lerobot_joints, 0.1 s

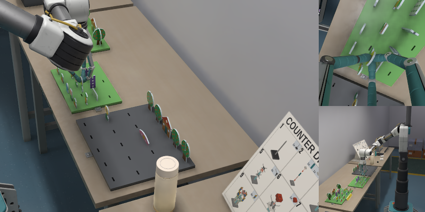R joints 55 25 -89 102 54 -84 85, 485 -11 68, 3 -1 -100, 99 -11 3, 0, tips 0 -8 198, 3 3 198, -4 3 198. Torso joints 467. Base. Camera -99 -1442 1124, 43 67 -60, 86 -50 5
{"j1.pos": 54.8, "j2.pos": 24.8, "j3.pos": -89.0, "j4.pos": 102.2, "j5.pos": 53.9, "j6.pos": -83.7, "j7.pos": 85.5, "grip.pos": 0, "thumb_x.pos": 0.0, "thumb_y.pos": -7.6, "thumb_z.pos": 198.1, "index_x.pos": 3.3, "index_y.pos": 3.2, "index_z.pos": 198.5, "middle_x.pos": -3.8, "middle_y.pos": 2.8, "middle_z.pos": 198.1, "t1.pos": 466.8, "forward.pos": 0.0, "left.pos": 0.0, "turn_left.pos": 0.0}

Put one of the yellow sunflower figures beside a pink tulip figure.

{"j1.pos": 54.2, "j2.pos": 24.8, "j3.pos": -89.4, "j4.pos": 101.6, "j5.pos": 53.1, "j6.pos": -82.8, "j7.pos": 85.3, "grip.pos": 25, "thumb_x.pos": 0.0, "thumb_y.pos": 19.0, "thumb_z.pos": 186.3, "index_x.pos": -29.7, "index_y.pos": -17.3, "index_z.pos": 178.3, "middle_x.pos": 27.0, "middle_y.pos": -16.1, "middle_z.pos": 179.3, "t1.pos": 466.9, "forward.pos": 0.0, "left.pos": 0.0, "turn_left.pos": 0.0}
